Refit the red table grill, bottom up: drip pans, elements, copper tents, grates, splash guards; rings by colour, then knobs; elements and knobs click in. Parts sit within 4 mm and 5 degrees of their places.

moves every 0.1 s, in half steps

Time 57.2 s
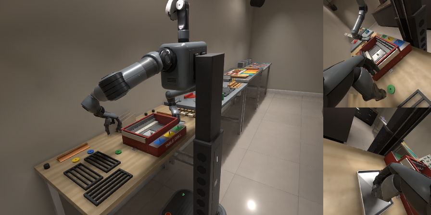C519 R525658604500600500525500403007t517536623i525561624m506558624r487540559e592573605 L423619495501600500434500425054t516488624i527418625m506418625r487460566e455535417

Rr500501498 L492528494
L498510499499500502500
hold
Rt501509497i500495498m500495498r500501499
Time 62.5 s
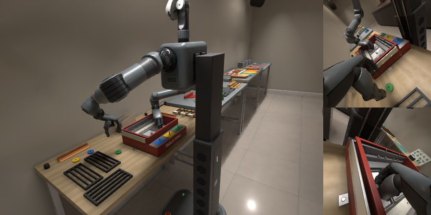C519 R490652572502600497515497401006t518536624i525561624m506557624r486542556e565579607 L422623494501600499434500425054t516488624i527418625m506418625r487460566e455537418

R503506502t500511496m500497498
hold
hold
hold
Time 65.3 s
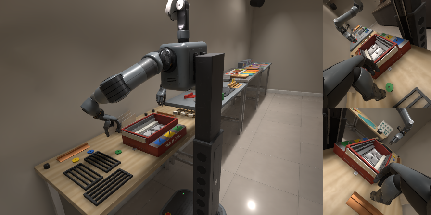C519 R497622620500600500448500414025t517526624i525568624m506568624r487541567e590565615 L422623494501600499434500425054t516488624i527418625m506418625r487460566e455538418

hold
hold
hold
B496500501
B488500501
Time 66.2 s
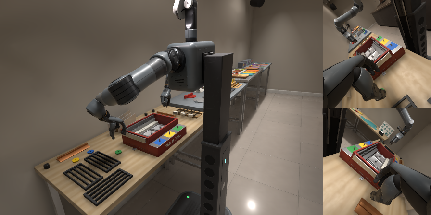C519 R508622611500600500449500414025t517526624i525568624m506568624r487541567e599565608 L434623485501600499435500424054t516488624i527418625m506418625r487460566e465538410

B449499508
B443499508
B437499507
B434500505
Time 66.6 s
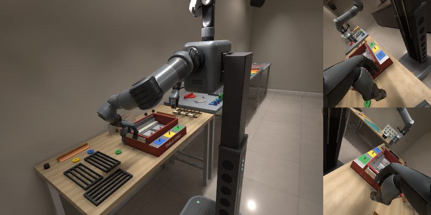C519 R526622595500600500451500413025t517526624i525568624m506568624r487541567e617565595 L455623468501600499437500423054t516488624i527418625m506418625r487460566e487538395

B431499506
B429499508
B428499508
B429500506
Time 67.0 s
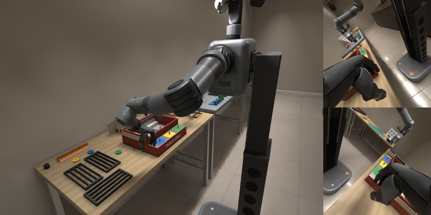C519 R550622577500600500453500412025t517526624i525568624m506568624r487541567e639565579 L482623448501600499438500421054t516488624i527418625m506418625r487460566e515538376

B431500506
B434499507
B437499508
B442499506
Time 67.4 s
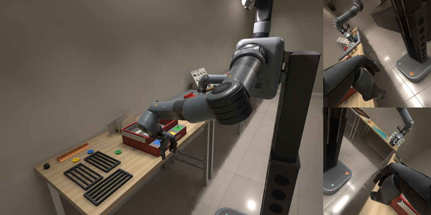C519 R571622561500600500455500411025t517526624i525568624m506568624r487541567e661565565 L506622430501600499440500420054t516488624i527418625m506418625r487460566e541538359

B447500504
B454500504
B461500504
B469500504
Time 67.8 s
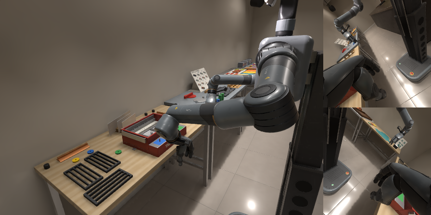C519 R586621551500600500456500410025t517526624i525568624m506568624r487541567e677565555 L523622419500600499441500419054t516488624i527418625m506418625r487460566e560538347

B477500502
B486500501
hold
B501500496
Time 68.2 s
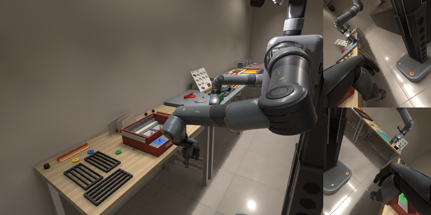C519 R590621548500600500456500410025t517526624i525568624m506568624r487541567e683565551 L527622416500600499441500419054t516488624i527418625m506418625r487460566e566538343

B507500487
B512500475
R500502503 B518499465
L499500504 B522499456
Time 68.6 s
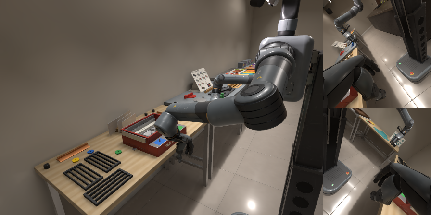C519 R594621555500600500449500414025t517526624i525568624m506568624r487541567e685565552 L520622428501600499435500424054t516488624i527418625m506418625r487460566e556538351

B526499450
R500500503 B530498443
B534498436
L499500504 B537497431
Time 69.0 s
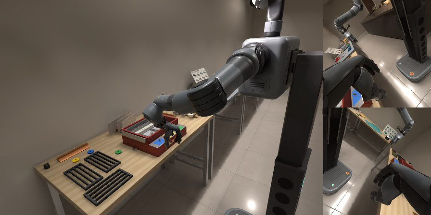C519 R603621570500600500435500424025t517526624i525568624m506568624r487541567e693565550 L508623459501600499423500437054t516488624i527418625m506418625r487460566e532538375

B539497428
B541497423
B543497421
B543496419
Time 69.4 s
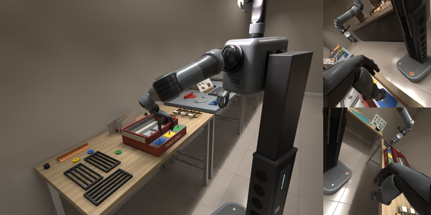C519 R619621587500600500419500441025t517526624i525568624m506568624r487541567e702565547 L502623501500600499410500456054t516488624i527418625m506418625r487460566e505538413

B543496418
B543496419
B542497424
B540497427
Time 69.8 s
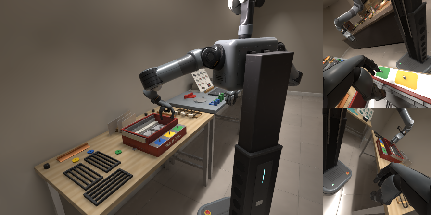C519 R638622599500600500408500460025t517526624i525568624m506568624r487541567e711565542 L504623540500600499403500476054t516488624i527418625m506418625r487460566e487538459

B538497430
R501500498 B535497434
B531497441
B527498450
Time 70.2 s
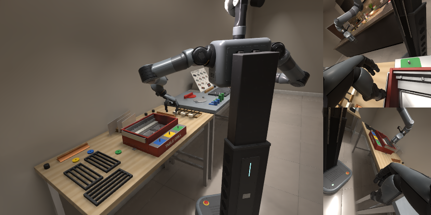C519 R657622607500600500402500479025t517526624i525568624m506568624r487541567e717565535 L514623576500600499400500497054t516488624i527418625m506418625r487460566e481538500

L501498496 B524498458
B519499466
R497498498 B514499473
L498500496 B509499482
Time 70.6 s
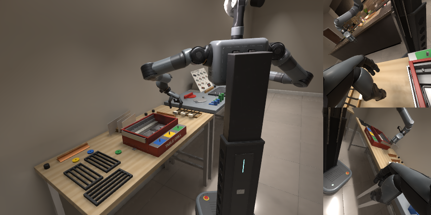C519 R668622610500600500400500491025t517526624i525568624m506568624r487541567e720565532 L523623595500600499400500508054t516488624i527418625m506418625r487460566e481538522

L496498495
hold
hold
L500500497
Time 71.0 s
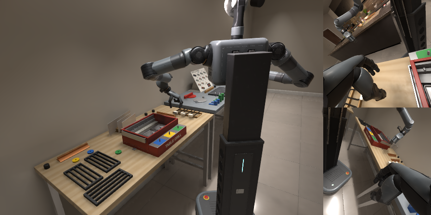C519 R669622609500600500400500491025t517526624i525568624m506568624r487541567e720565532 L523622595500600499400500508054t516488624i527418625m506418625r487460566e481538524

R499500502
hold
hold
hold
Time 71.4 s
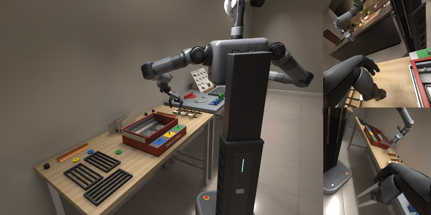C519 R669622610500600500400500491025t517526624i525568624m506568624r487541567e720565532 L524623596500600499400500509054t516488624i527418625m506418625r487460566e481538525

hold
hold
L502478501500498500500
L503458502500494500500
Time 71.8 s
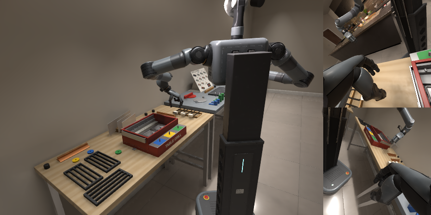C519 R669622609500600500400500492025t517526624i525568624m506568624r487541567e720565531 L524619596500600499400500508054t516488624i527418625m506418625r487460566e481537524

L508456506501486498500
L512468511504476498500
L513486512504468498500
L515502514504464498500
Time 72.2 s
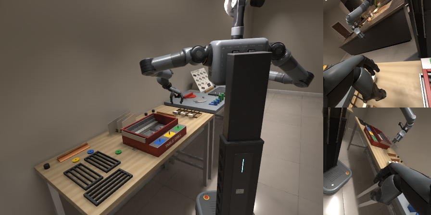C519 R669622609500600500400500492025t517526624i525568624m506568624r487541567e720565531 L526614598501600501400501492054t516488624i527418625m506418625r487460566e480531521

L515508516506464499500
L518510516506464499500e498486489
L518512516506462499500
L518512516504462501500
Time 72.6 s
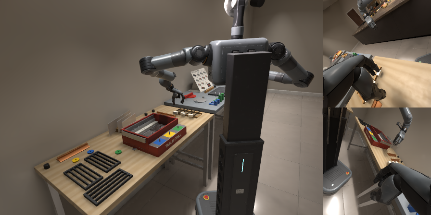C519 R669622609500600500400500492025t517526624i525568624m506568624r487541567e720565531 L530617602500600505408502461054t516488624i527418625m506418625r487460566e480529519

L518512516504462501500
L518510516507462500500
L518510516507464500500
L519510514507464500500e517566463
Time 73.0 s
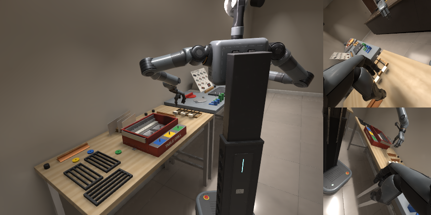C519 R669622609500600500400500492025t517526624i525568624m506568624r487541567e720565531 L534619606498600508421503438054t516488624i527418625m506418625r487460566e481531517

L519510514506462502500
L516510515506460502500
L515512516506460502500
L515512516505462504500
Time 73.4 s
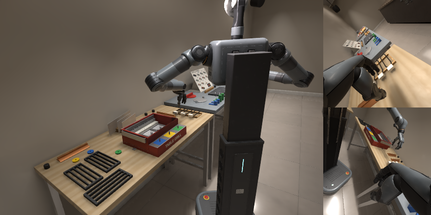C519 R669622609500600500400500491025t517526624i525568624m506568624r487541567e720565532 L538621609494599510442505419054t516488624i527418625m506418625r487460566e489551507

L515510516505462504500
L518510516505462504500
L518512516505462504500
L518512516506462505500
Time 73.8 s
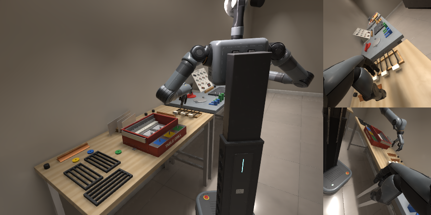C519 R669622609500600500400500492025t517526624i525568624m506568624r487541567e720565531 L542624613489599511467507406054t516488624i527418625m506418625r487460566e504569503

L518512516505462506500
L520510517504464505500
L520510517504464505500
L518510516504462505500
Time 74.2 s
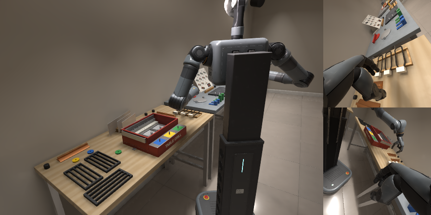C519 R669622609500600500400500492025t517526624i525568624m506568624r487541567e720565531 L546626616483598510493509401054t516488624i527418625m506418625r487460566e520582503

L518510516504462505500
L520512517501464506500
L520510517501464506500
L520510517501462506500
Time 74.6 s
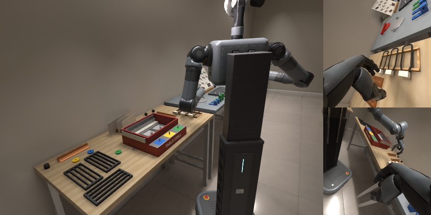C519 R669622609500600500400500492025t517526624i525568624m506568624r487541567e720565532 L549628620477597505521510403054t516488624i527418625m506418625r487460566e535589508

L520512517501462506500e535516543
L521510518502464504500e507510555
L518510519501464506500e498506563
L517510518501464506500e500504567
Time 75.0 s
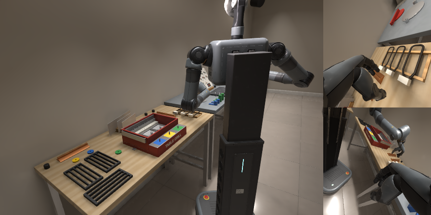C519 R669622610500600500400500492025t517526624i525568624m506568624r487541567e720565532 L554630624472596499546512412054t516488624i527418625m506418625r487460566e540591520

L518510519501462506500e503502572
L518510519499462504500e507500575
L520510520499464504500e519496572
L520514517498464503500e536496559
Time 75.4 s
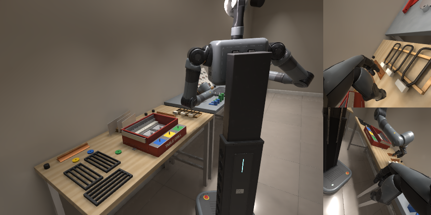C519 R669622610500600500400500492025t517526624i525568624m506568624r487541567e720565532 L557633628470595491568515428054t516488624i527418625m506418625r487460566e542591535

L516526515498466503500
L515538514498472503500
L510548510499482502500
L505548504500492500500
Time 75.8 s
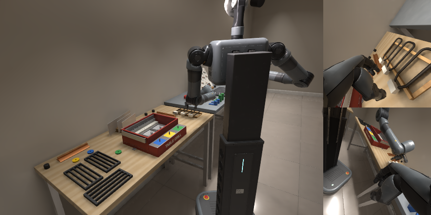C519 R669622610500600500400500492025t517526624i525568624m506568624r487541567e720565532 L560641630470594484580515442054t516488624i527418625m506418625r487460566e551590544

L500532500
hold
hold
L500500500500500500500
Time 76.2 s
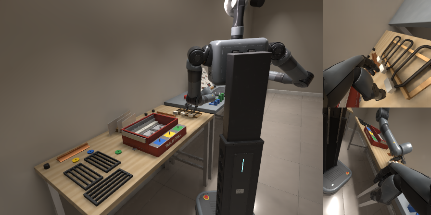C519 R669622609500600500400500492025t517526624i525568624m506568624r487541567e720565532 L560644630471594484580515442054t516488624i527418625m506418625r487460566e552590544

L500500500
L500502500
L503516500
L504532501502500501500
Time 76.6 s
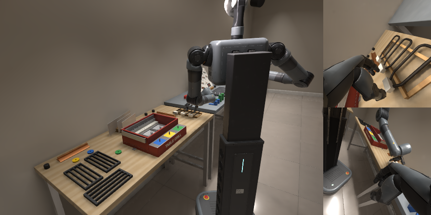C519 R669622610500600500400500492025t517526624i525568624m506568624r487541567e720565532 L560646630471594484580515442054t516488624i527418625m506418625r487460566e552590544

L504538501
L503538500t500497500i500502500m500503500
L500532500t500495500i500505500m500505500
L498524499m500505500
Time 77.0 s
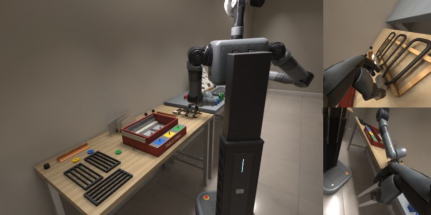C519 R669622610500600500400500492025t517526624i525568624m506568624r487541567e720565532 L561653630470594485580516442049t516486624i527420625m506420625r487460566e554590546

L500512500t500496500i500505500m500505500
Lt500496500i499506500m500505500
Lt500496500i499506500m500505500
Lt500495500i499507500m500505500
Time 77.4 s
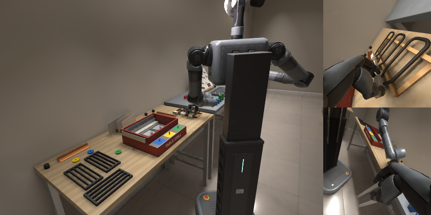C519 R669622610500600500400500492025t517526624i525568624m506568624r487541567e720565532 L561655630470594485580516442038t516482624i526427625m506426625r487460566e554589546

Lt500500499i499507500m500500499
Lt502478495i499512497m500510497r500500499
Lt505456483i498522492m500520492r500500497
Lt508442469i498529487m500527487
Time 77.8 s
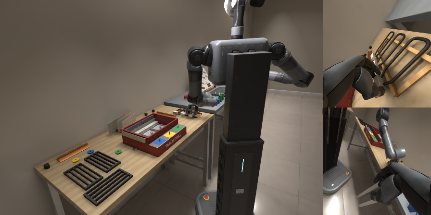C519 R669622610500600500400500492025t517526624i525568624m506568624r487541567e720565532 L561655630470594485580516442034t516481623i526430625m506429624r487460565e554589546

Lm500526488r500500497
Li497531487m500528487r500500497
Li497531488
Lt511445469r500500497
hold
Lr500499497
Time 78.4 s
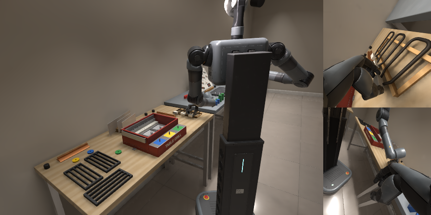C519 R669622610500600500400500492025t517526624i525568624m506568624r487541567e720565532 L561655630470594485580516442033t515479623i526430625m506429624r487460560e554589546

hold
hold
L500500497r500499499
hold
hold
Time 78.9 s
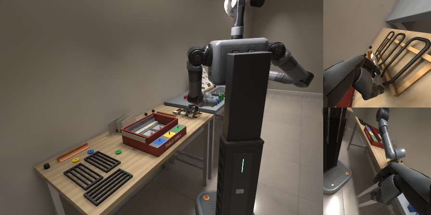C519 R669622610500600500400500492025t517526624i525568624m506568624r487541567e720565532 L561655630470594485580516442033t515479623i526430625m506429624r487458557e554590546

hold
Le491500506
Le482498511
Le476496515
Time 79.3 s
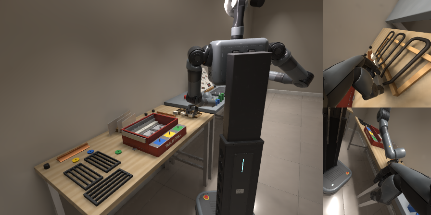C519 R669622610500600500400500492025t517526624i525568624m506568624r487541567e720565532 L561655629470594485580516442033t515479623i526430625m506428624r487458557e552589547

L502490501e474494515
L500476500e476496509
L498452499500502500500
L498428499
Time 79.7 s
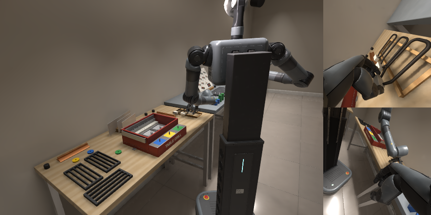C519 R669622610500600500400500492025t517526624i525568624m506568624r487541567e720565532 L561648630470594485579516441031t515478623i525432625m506428624r487458557e547589548

L492406497500502500500
L489394492500506500500t511447470i498528488m500530485r500499499
L481390488500508500500
L476394485499512502500e460496490
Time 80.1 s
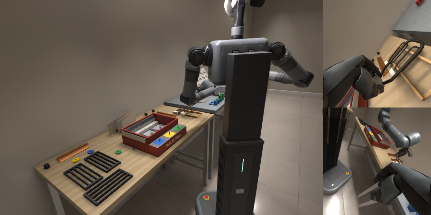C519 R669622610500600500400500492025t517526624i525568624m506568624r487541567e720565532 L558625628470594487576516438030t516477623i525433624m506428624r486457556e542589545

L469400482499516502500e451494489
L461408479500520500500e444492481
L455416474500524500500e440490470
L448428469500526500500e434484461
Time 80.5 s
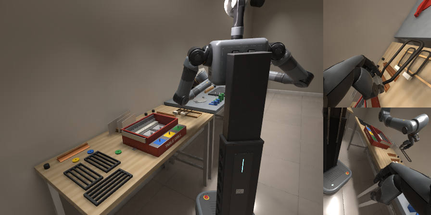C519 R669622610500600500400500492025t517526624i525568624m506568624r487541567e720565532 L550608624468594491567516427030t516477623i525433624m506428624r486457556e530587540

L443442465500530500500
L440454463500532500500
L436464462500532500500
L434474461500534500500
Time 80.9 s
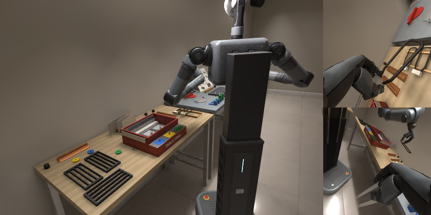C519 R669622610500600500400500491025t517526624i525568624m506568624r487541567e720565532 L538598616467595499549516414030t516477623i525433624m506428624r486457556e514582527

L431482459500538500500
L428488456500538500500
L440494463500532500500e449422397
L461498476502522501500e470440430
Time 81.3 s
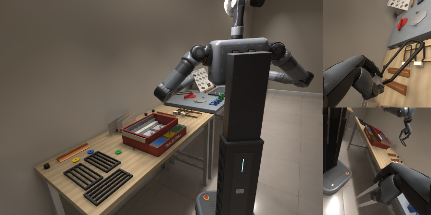C519 R669621609500600500400500491025t517526624i525568624m506568624r487541567e720565532 L522595607469595508522515404030t516477623i525433624m506428624r486457556e501567504

L474500485500516500500e490464450
L478502489500512500500e505482456
L472502487502510501500e482452464
L470500487503510502500e430380487
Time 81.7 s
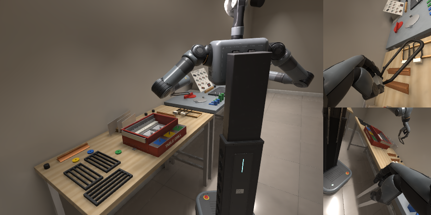C519 R669622610500600500400500492025t517526624i525568624m506568624r487541567e720565532 L517596605469595511513516402030t516477623i525433624m506428624r486457556e498558494

L469504482500518500500e424344495
L454510471498530496500e471368459
L437514461500536497500e511402428
L429512455500538500500e527428428
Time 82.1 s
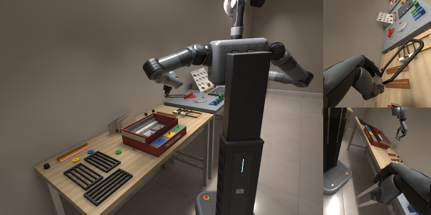C519 R669622610500600500400500491025t517526624i525568624m506568624r487541567e720565532 L506598598474595517492515401030t516477623i525433624m506428624r486457556e490530487

L433512455497536500500e535468436
L439512462498532499500e542508444
L445512469500528500500e539524454
L450518470500528500500e528520473
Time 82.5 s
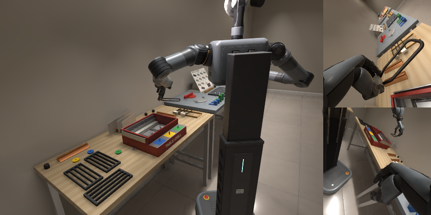C519 R669622609500600500400500492025t517526624i525568624m506568624r487541567e720565532 L493600591479595522469515406030t516477623i525433624m506428624r486457556e498528475

L453522470498528499500e514510488
L453528470498528499500e504506498
L449540467498528499500e506530502
L449556467498528499500e521578506
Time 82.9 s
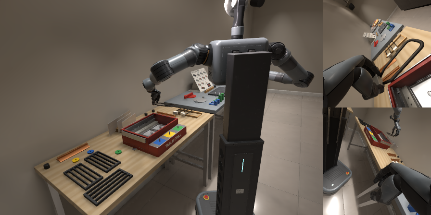C519 R669622610500600500400500492025t517526624i525568624m506568624r487541567e720565532 L484607585483595525454515413030t516477623i525433624m506428624r486457556e500532473

L458576473501526498500e530606513
L472592481501520498500e522592527
L486604489498512499500
L495606494
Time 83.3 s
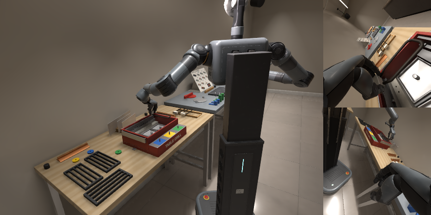C519 R669622609500600500400500491025t517526624i525568624m506568624r487541567e720565532 L477628581488595528441516421030t516477623i525433624m506428624r486457556e505551478

L500590497
L501568498
L501538498m500531484
hold
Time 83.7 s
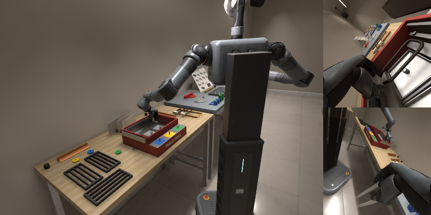C519 R669622610500600500400500492025t517526624i525568624m506568624r487541567e720565532 L477641580488595527441515421030t516477623i525433624m506428624r486457556e507558482

hold
hold
L499500502500504500500
L497504500501508498500
